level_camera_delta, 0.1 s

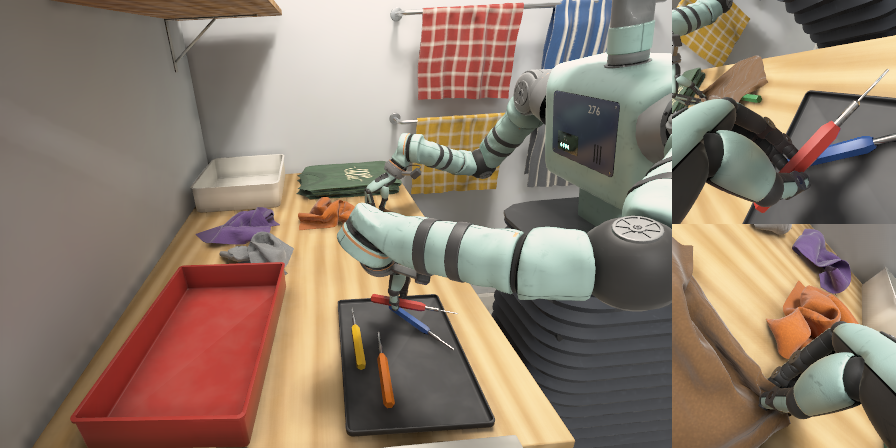R 97 453 1030, 1 100 -5, -100 1 -2, 0, tips 14 32 106, 18 44 106, 6 44 106. L 87 419 561, 0 100 1, -42 1 -91, 11, tips 13 -28 104, 18 -51 105, 4 -51 105. Base. Camera 1258, -2 43 90, 100 5 0

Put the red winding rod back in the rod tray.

R500500500t504536481i497477488m498488493 L498501496499519500489t501486495i500507498m500507497 B500500500
